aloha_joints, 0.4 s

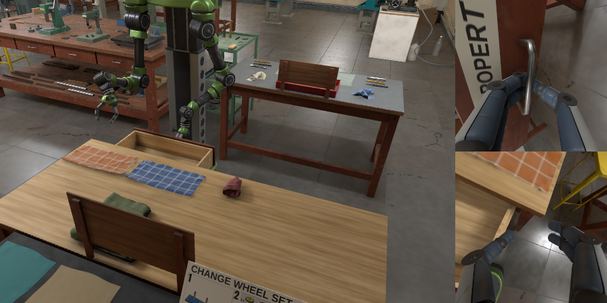R joints 4 1 115 36 -101 57, 554 -183 891, 61 0 -80, 39 -87 30, 55, tips 0 -37 146, 12 35 147, -12 35 147. L joints -33 -33 100 -12 -52 39, 334 154 663, 84 0 -54, -54 0 -84, 0, tips 0 2 143, 12 -1 144, -12 -1 145. Torso joints 608. Base. Camera 2003 1114 1832, -80 -29 -53, -36 93 3
[-0.580, -0.582, 1.739, -0.206, -0.915, 0.687, 0.00, 0.000, 0.002, 0.143, 0.012, -0.001, 0.144, -0.012, -0.001, 0.145, 0.064, 0.010, 2.014, 0.620, -1.765, 0.991, 0.43, 0.000, -0.037, 0.146, 0.012, 0.035, 0.147, -0.012, 0.035, 0.147, 0.608, 0.000, 0.000, 0.000]

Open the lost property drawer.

[-0.615, -0.595, 1.751, -0.217, -0.919, 0.727, 0.00, 0.000, -0.021, 0.128, 0.012, 0.016, 0.135, -0.012, 0.018, 0.134, 0.065, 0.009, 2.015, 0.620, -1.765, 0.990, 0.44, 0.000, -0.037, 0.146, 0.012, 0.035, 0.147, -0.012, 0.035, 0.146, 0.608, 0.000, 0.000, 0.000]
